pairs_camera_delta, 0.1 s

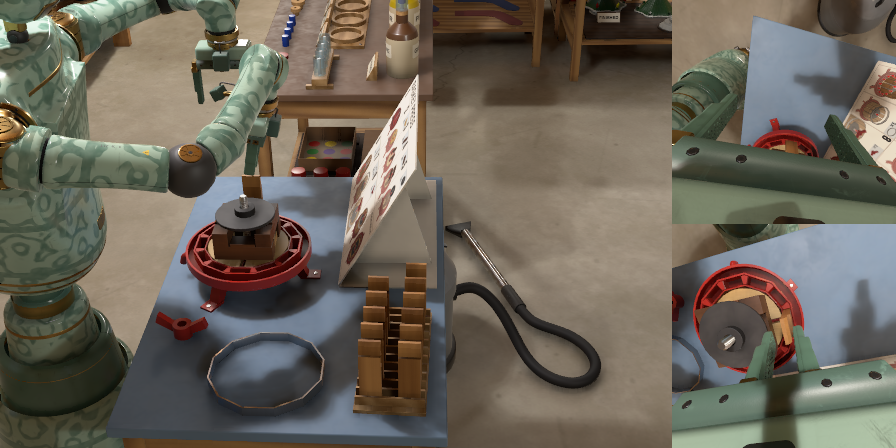R -167 -117 1907, -16 82 54, 9 -54 84, 24. L -227 -270 2056, 4 84 54, 100 0 -9, 110. Base. Camera 1915, -4 -84 -53

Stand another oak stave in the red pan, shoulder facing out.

R: position x=+23 y=+13 z=-27 rotation rx=+0.2 ry=+0.8 rz=-1.3 | L: position x=+0 y=+0 z=+0 rotation rx=-0.1 ry=+0.0 rz=+0.0 | base forward=+0 left=+0 turn_left=+0.0
